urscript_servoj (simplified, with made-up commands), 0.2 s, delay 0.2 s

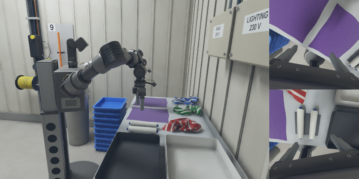R joints 134 40 -122 115 -75 29 159, 464 -310 199, 1 0 -100, 0 -100 0, 110. L joints 123 12 -120 81 -74 36 155, 579 158 203, 1 0 -100, 0 -100 0, 110. Torso joints 624. Base. Camera 233 -1286 558, 19 95 -25, 98 -19 1
right: servoj([2.3425, 0.7040, -2.1373, 2.0038, -1.3096, 0.5002, 2.7712])
right: rq_move(0)
left: servoj([2.1545, 0.2142, -2.0880, 1.4056, -1.2987, 0.6201, 2.6970])
left: rq_move(0)
set_torso([0.624])
set_base([0.000, 0.000, 0.0000])

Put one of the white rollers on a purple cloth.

right: servoj([2.3490, 0.7091, -2.1342, 2.0166, -1.3110, 0.5011, 2.7794])
left: servoj([2.1597, 0.2212, -2.0809, 1.4226, -1.3002, 0.6157, 2.7077])
set_base([0.083, 0.000, 0.0017])
